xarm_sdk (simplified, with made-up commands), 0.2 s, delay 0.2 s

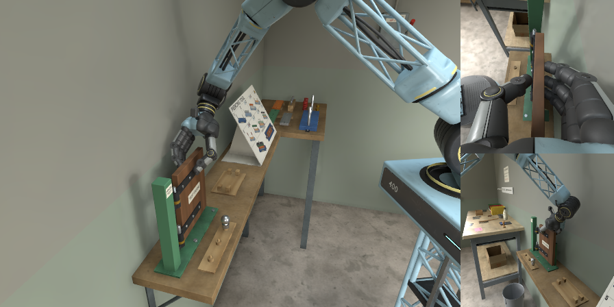R 678 -282 221, 30 67 -68, 92 -39 2, 18, tips 0 -22 175, 30 19 178, 0 19 178, -30 19 178. Camera 633 537 668, -8 -89 -45, -99 10 -1
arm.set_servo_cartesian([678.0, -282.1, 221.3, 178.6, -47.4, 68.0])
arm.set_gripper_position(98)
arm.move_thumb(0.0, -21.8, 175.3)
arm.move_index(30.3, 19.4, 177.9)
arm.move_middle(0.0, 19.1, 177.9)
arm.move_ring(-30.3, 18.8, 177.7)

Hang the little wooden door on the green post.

arm.set_servo_cartesian([680.4, -280.3, 228.2, 178.5, -47.4, 68.0])
arm.set_gripper_position(116)
arm.move_thumb(0.0, -22.8, 175.3)
arm.move_index(30.3, 21.6, 177.9)
arm.move_middle(0.0, 21.6, 178.5)
arm.move_ring(-30.3, 19.8, 177.7)
